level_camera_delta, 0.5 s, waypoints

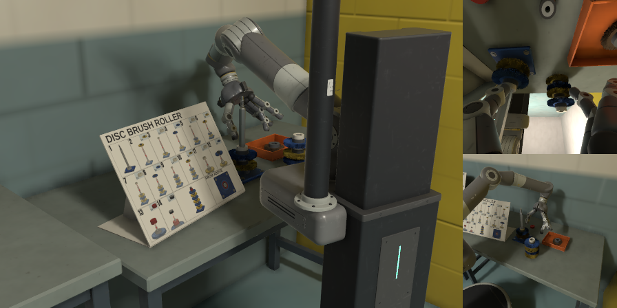R 62 520 1710, 37 82 -44, 77 -1 63, 118, tips 0 -71 176, 30 123 159, 0 70 178, -30 125 157. Base. Camera 651, 0 34 94, 100 0 0

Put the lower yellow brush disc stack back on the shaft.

R631481491501524502501t500500500i500502498m500500500r500500500 B500500500
